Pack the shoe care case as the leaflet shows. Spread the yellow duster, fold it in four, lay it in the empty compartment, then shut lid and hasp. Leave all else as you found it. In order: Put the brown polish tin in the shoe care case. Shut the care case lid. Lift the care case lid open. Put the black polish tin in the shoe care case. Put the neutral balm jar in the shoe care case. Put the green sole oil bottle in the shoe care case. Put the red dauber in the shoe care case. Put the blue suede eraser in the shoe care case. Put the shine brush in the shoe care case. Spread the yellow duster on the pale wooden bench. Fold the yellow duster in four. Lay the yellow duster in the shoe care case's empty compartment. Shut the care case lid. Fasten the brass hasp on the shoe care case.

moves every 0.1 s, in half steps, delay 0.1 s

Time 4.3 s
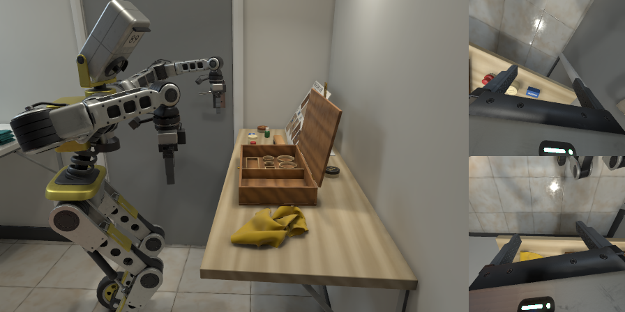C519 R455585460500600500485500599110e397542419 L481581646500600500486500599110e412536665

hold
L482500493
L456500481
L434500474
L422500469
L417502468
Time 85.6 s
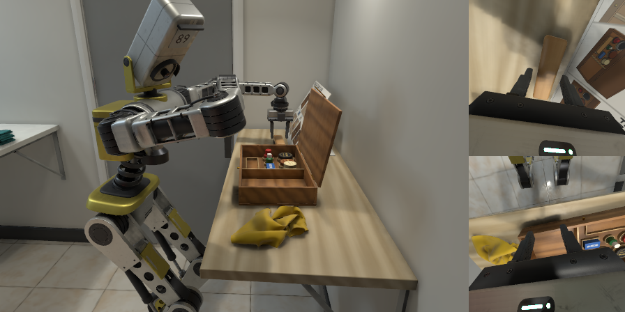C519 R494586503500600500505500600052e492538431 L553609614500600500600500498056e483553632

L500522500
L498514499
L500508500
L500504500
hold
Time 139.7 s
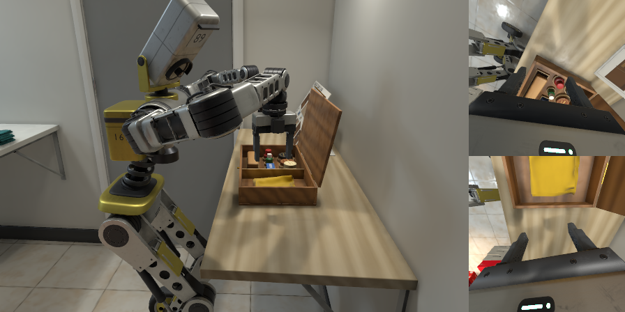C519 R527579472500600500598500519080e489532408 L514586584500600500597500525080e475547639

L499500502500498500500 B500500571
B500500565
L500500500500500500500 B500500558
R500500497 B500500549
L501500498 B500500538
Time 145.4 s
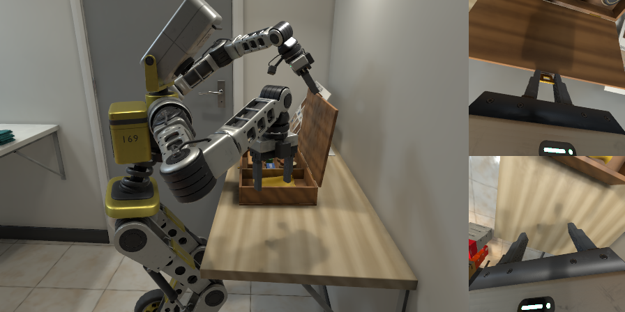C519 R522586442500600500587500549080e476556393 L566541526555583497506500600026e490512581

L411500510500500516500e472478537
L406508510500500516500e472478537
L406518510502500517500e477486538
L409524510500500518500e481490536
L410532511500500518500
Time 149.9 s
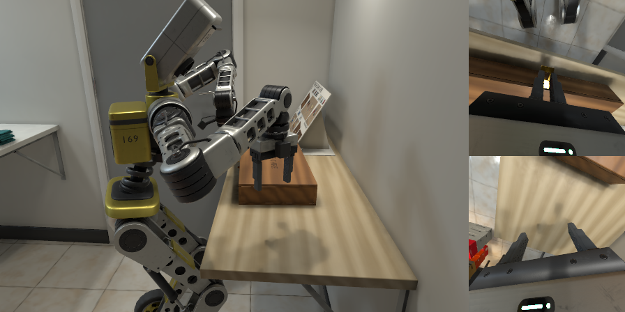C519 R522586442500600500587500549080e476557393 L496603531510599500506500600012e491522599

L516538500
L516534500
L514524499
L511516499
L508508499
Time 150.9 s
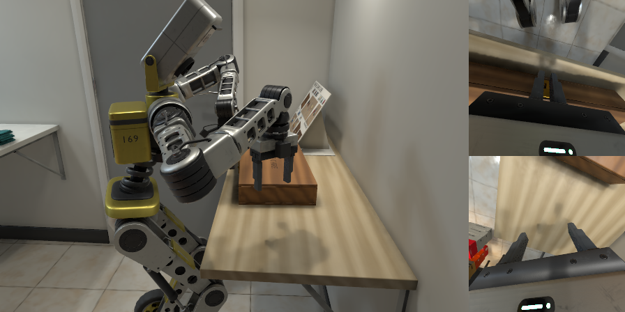C519 R522586442500600500587500549080e476557393 L496608531510599499506500600012e494527597

L500410518e458454535
L512408539501500498522e453468554
L527420561500500497500e447484568
L537434575499500494521e443496575
L542440581
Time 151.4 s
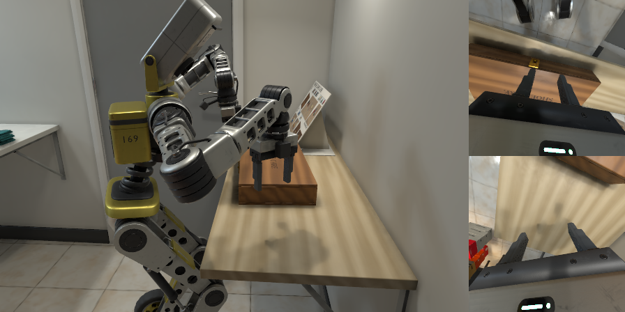C519 R522586442500600500587500549080e476557393 L500585541513599499506501600060e482517609

L542442581501500496514
L537450572501500496500
L528462557501500496500
L516478531
hold
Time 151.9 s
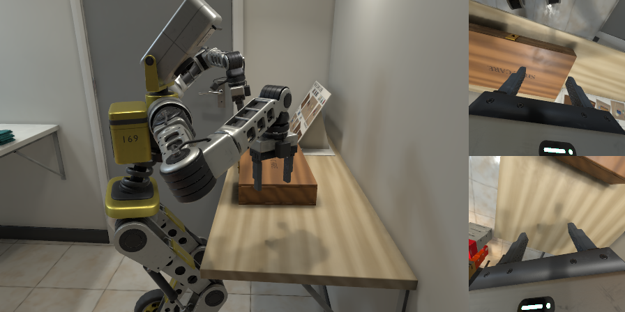C519 R522586442500600500587500549080e476557393 L509571560517599498506501600080e469520625

hold
hold
hold
hold
hold
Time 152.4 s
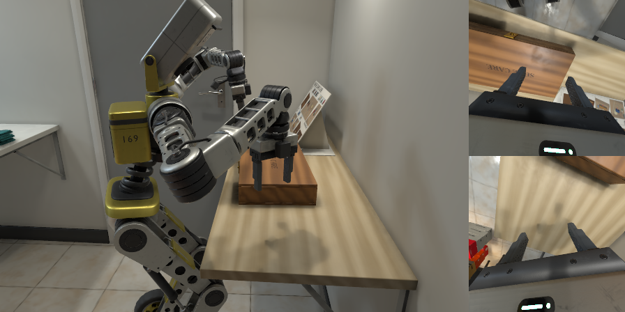C519 R522586442500600500587500549080e476557393 L509571560517599499506500600080e469520626

hold
hold
hold
hold
hold
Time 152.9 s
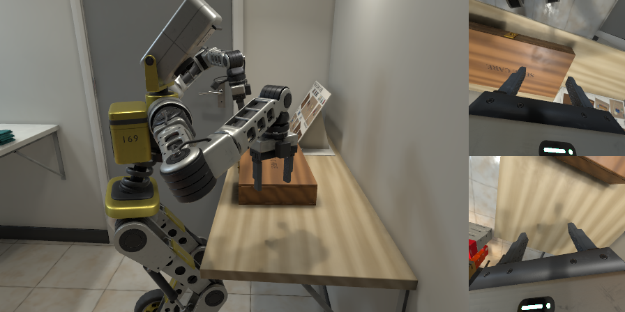C519 R522586442500600500587500549080e476557393 L509571560517598499506500600080e469520625

done
